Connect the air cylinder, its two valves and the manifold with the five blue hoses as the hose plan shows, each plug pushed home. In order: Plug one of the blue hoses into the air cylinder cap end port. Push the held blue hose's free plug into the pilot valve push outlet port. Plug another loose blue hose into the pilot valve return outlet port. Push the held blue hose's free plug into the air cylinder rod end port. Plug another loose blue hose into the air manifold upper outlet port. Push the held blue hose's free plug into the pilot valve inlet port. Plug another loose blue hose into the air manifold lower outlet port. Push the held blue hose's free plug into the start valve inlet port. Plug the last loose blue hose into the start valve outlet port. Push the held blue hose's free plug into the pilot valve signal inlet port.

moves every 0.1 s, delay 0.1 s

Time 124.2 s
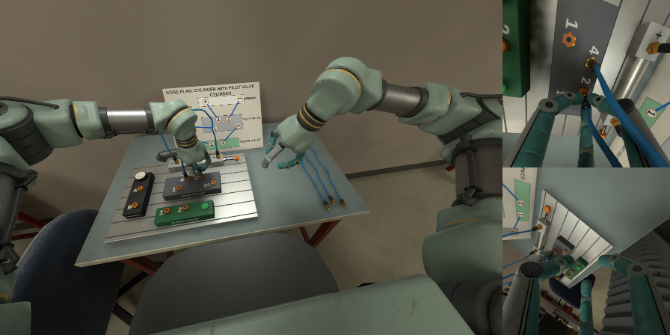C549 R516589330458590510523521405044t500470646i526515647m474515647e608548312 L451621348497599512418491556008t500511646i511493646m489494646e401544298 E490548

L500507498t500489494i485509491m516509490
L499508498t500487493i483510489m517511489
L499509498t500486492i481511488m519512487
L499510498t500485492m520512487
L499511498i481511488m520511487
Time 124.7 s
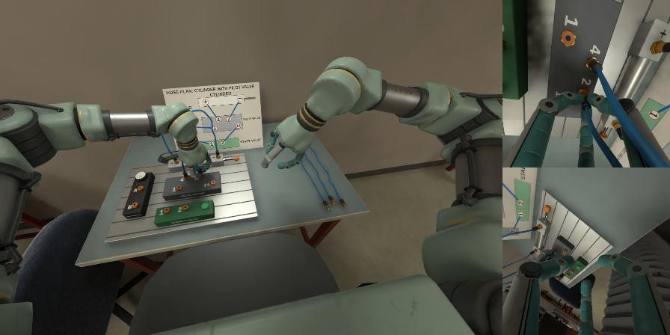C549 R515589330458590510523521405044t500470646i526515647m474515647e608548313 L451623348497599512418490556007t500511646i511494646m489494646e401545298 E490548

L499513498
L499511499
hold
hold
L500500499500500500500
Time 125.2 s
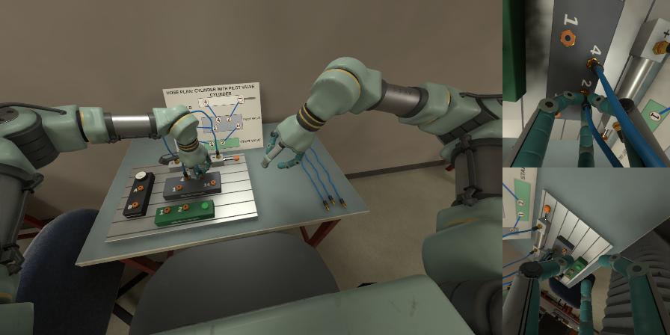C549 R515589331458590510523521405044t500470646i526515647m474515647e608548313 L451625349497599513418490556007t500511646i511494646m490495646e401546299 E490548

hold
L500500499
hold
hold
hold
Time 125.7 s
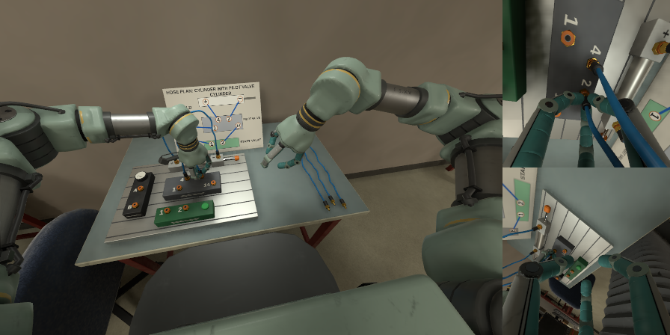C549 R515589330459590510523521405044t500470646i526515647m474515647e608548313 L451624348497599513418490556007t500511646i511494646m490494646e401546298 E490548

L500499499499500500500
L500497499
hold
Lt500487493i483510490m517510490
Lt500489495i486508492m514508492
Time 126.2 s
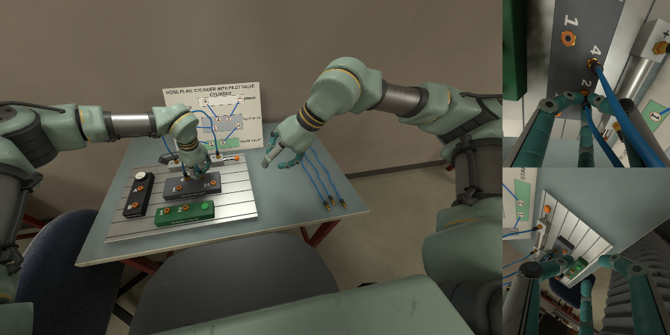C549 R516589330459590510523521405044t500470646i526515647m474515647e608548312 L451624348497599512418491556007t500511646i511494646m490494646e401545298 E490548

Lt500487493i484509490m516509490
Lt500486492i482510488m518511488
Lt500484491i480511486m520512486
hold
Li480511487
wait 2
R506504504500503499500 L500499498t500492496i490506494m511506494
R512510510499505497500 L500499498499500500500t500499500i499500500m501500500
R521517518498509495500 L499494494t500501500i501499500m499499500
R527522524498512494500 L499486489t500503500i502499500m498499500
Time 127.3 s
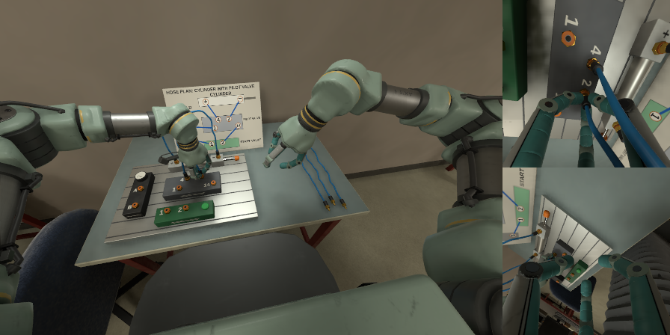C549 R518591332461591511520520404044t500470646i526515647m474515647e609549312 L451624348497599511418491556010t500512647i512493647m489494647e401545298 E490548

R530525527498514494500 L498473478t500503499i503498499m497498499
R531526528498514493500 L497461468500501500500t500507499i507496500m495497499
R531526528498514493500 L498455461501504499500t500516499i514492500m487492499
R532526529498514493500 L499456460502509498500t500514500i511494501m489493500
R532527529498514493500 L502466467504515497500t500509500
